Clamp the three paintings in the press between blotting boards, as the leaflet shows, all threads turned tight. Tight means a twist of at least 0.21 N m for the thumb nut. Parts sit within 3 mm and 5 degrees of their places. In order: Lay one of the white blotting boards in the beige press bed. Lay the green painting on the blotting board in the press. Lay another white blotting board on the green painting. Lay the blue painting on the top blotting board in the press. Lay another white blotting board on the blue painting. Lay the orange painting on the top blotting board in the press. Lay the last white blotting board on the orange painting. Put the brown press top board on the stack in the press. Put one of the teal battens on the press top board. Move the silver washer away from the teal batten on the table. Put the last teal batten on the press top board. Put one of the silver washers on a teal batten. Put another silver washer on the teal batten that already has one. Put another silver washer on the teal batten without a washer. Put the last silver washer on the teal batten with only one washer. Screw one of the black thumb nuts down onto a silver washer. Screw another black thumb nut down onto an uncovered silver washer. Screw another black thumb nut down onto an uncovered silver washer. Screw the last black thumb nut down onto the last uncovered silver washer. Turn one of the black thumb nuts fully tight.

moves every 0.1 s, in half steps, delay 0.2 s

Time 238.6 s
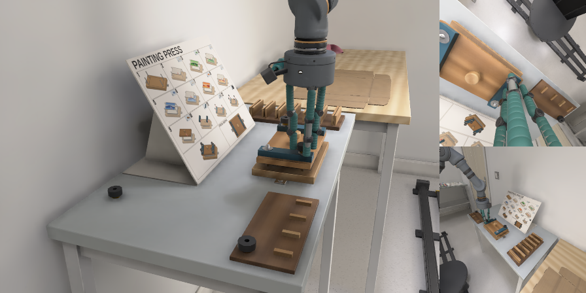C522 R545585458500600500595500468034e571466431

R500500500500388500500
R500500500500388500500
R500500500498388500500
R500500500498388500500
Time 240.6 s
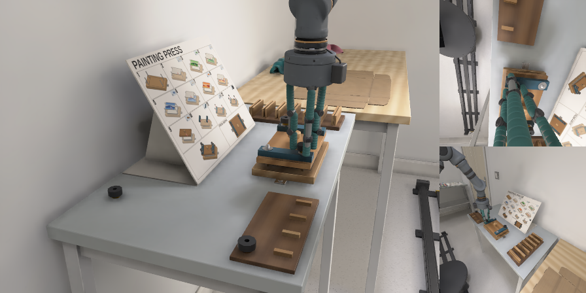C522 R545585458500600499417499445034e577465440

hold
R500500500500546500466
R500500500500592500500
R498502500500612500500
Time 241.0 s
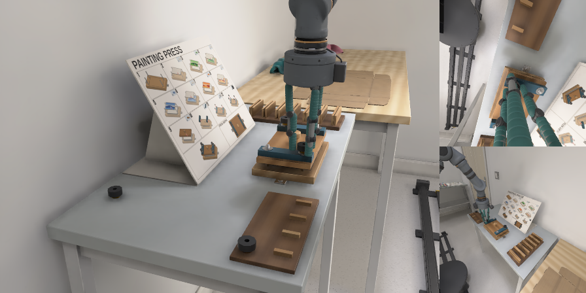C522 R545585458500600499423499436034e577465440

R500502500498614500500
R500502500498612500500
R500502498500612500500
R500502498500614500500
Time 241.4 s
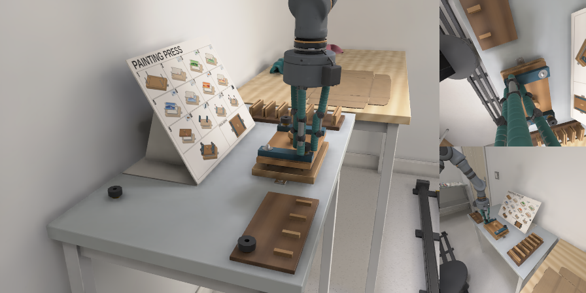C522 R545585458499600499401500516027e576465439

R500502498498614500500
R500502498498612500500
R500502498498612500500
R500502498498612500500
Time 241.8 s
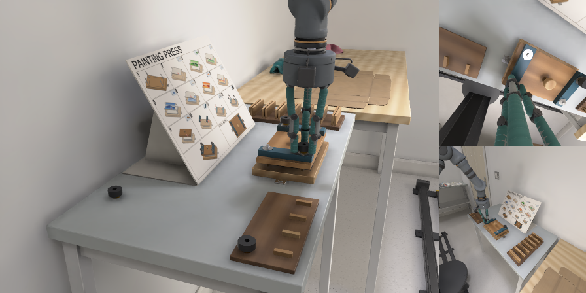C522 R545585458500600500445500584026e574465437

R500502498498612500500
R502502498498614500500
R502502498498614500500
R500502498498612500500
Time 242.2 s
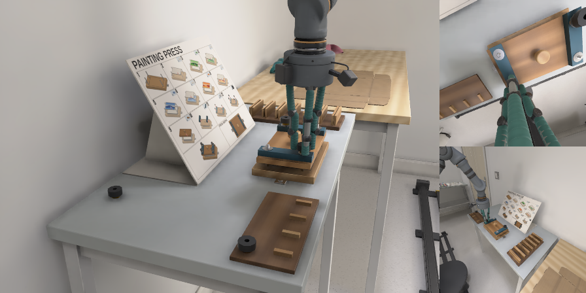C522 R545585458500600500525500597026e573465435

R500502498498612502500
R500502498500612502500
R500502498500612500500
R500502498500612500500
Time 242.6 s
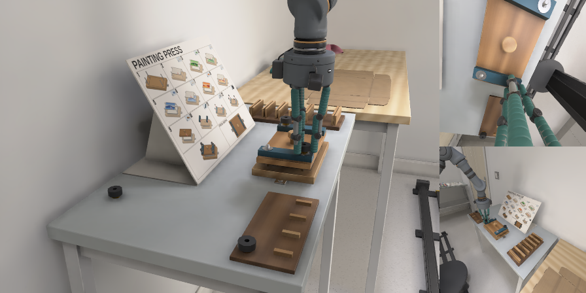C522 R545585458500600499589501547026e572465434

R500502498500614500500
R500502498500614500500
R500502498500612500500
R500502498500612500500
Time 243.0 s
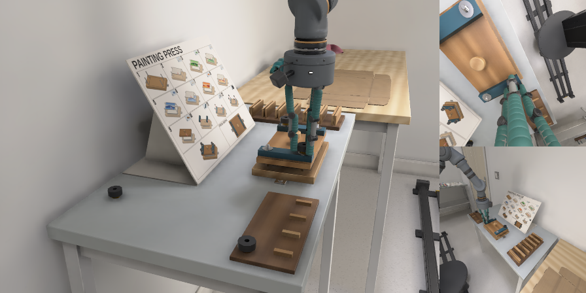C522 R545585458500600499594500466026e571466432

R500502498500612500500
R500502498500612502500
R500502498500614502500
R500502498500614500500
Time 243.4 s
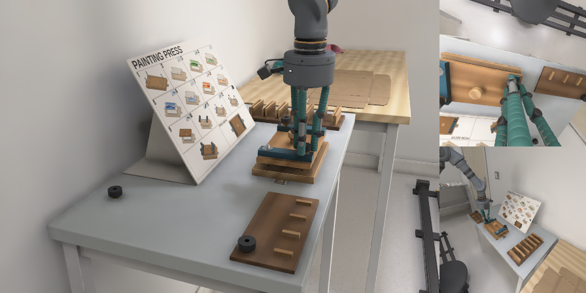C522 R545585458500600499538500408026e571467429

R500502498498612500500
R500502498498612500500
R500502498500604500500
R500502498500566500500
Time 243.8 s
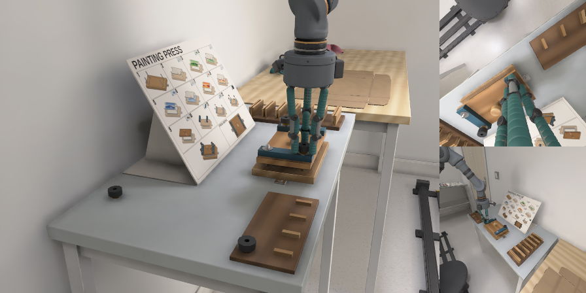C522 R545585458500600500457499410026e571468427

R500502498500526500500
hold
hold
R502500500500452500510
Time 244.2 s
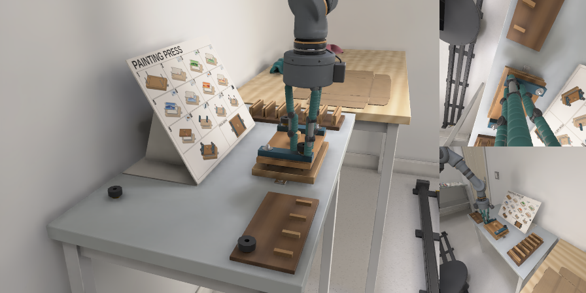C522 R545585458500600500425500434026e571468426

R502500500500406500507
R502500500500386500500
R498500502500384500500
R498500500500386500500
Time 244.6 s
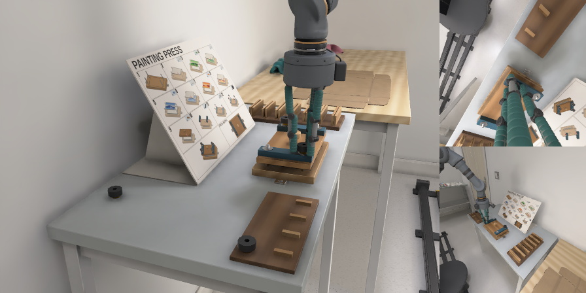C522 R545585458500600500459499409034e571468428

R500500500500388500500
R500500500500386502500
R500500500500386500500
R500500502500388500500
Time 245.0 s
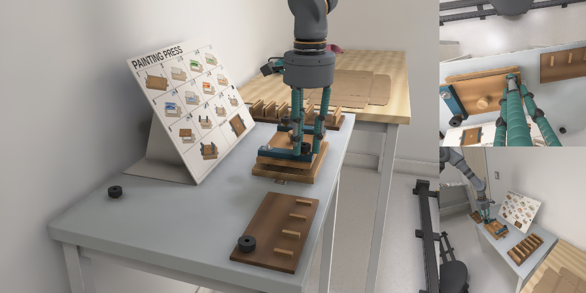C522 R545585458500600500541500409034e571466430

R500500500500388500500
R500500500500386500500
R500500500500386500500
R500500500498388500500
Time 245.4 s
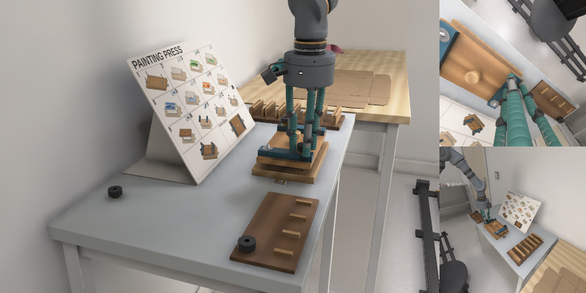C522 R545585458500600500595500470034e571466431

R500500500498388500500
R500500500500388500500
R500500500500386500500
R500500500500386500500
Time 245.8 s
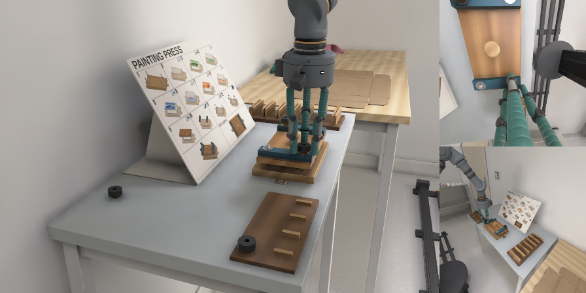C522 R545585458500600499586500551034e572465434

R500500500500388500500
R500500500500388500500
R500500500498386500500
R500500500498386500500
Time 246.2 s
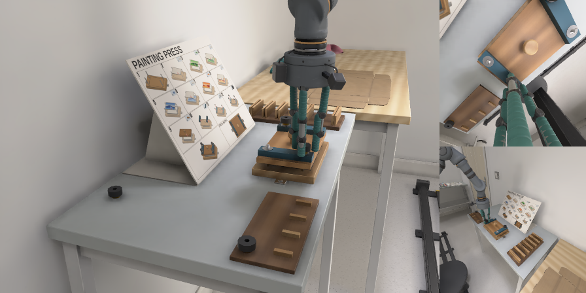C522 R545585458500600500530500595034e573465435

R500500500500388500500
R500500500500388502500
R500500500500388500500
R500500500500388500500
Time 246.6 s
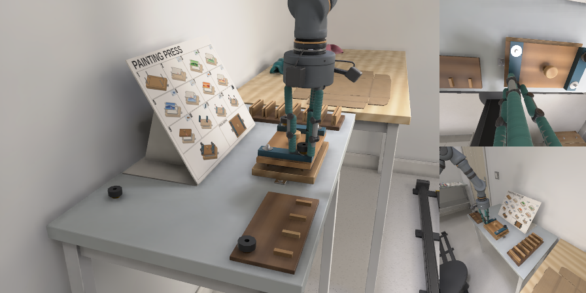C522 R545585458500600499440500580034e575465437

R500500500500394500500
R500500500500434500500
R500500500500476500500
hold
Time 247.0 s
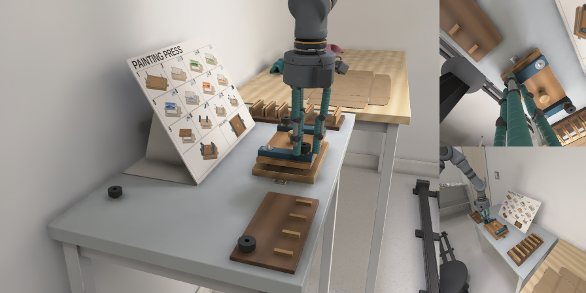C522 R545585458500600499401500515034e576465439

hold
R500500500500548500466
R500500500500596500500
R500502500500616500500
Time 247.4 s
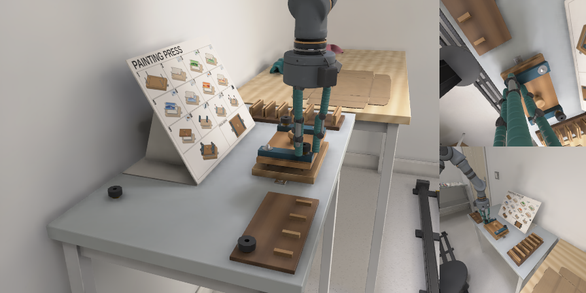C522 R545585458500600499401500515034e575465438

R500502500500618500500
R500502500498618500500
R500502500498618500500
R500502500500618500500
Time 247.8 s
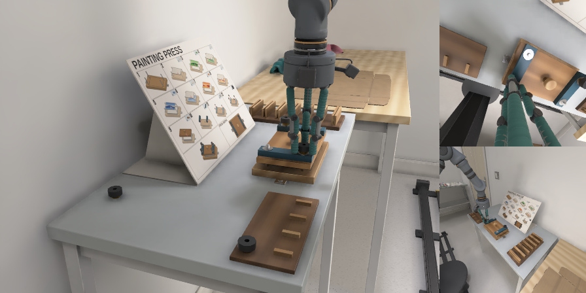C522 R545585458500600500437500578027e574465437

R500502500500618500500
R500502500500616500500
R500502500500616500500
R502502500500618500500
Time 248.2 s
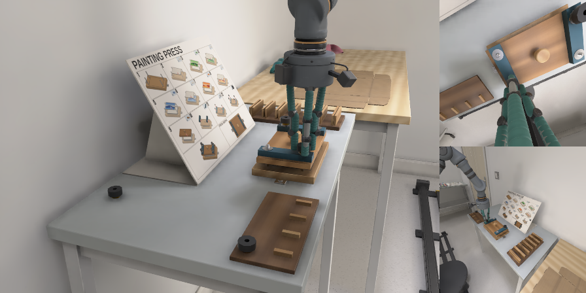C522 R545585458500600499529501596026e573465435

R502502500500618500500
R502502500500618500500
R502502500500614500500
R502500500500590500500
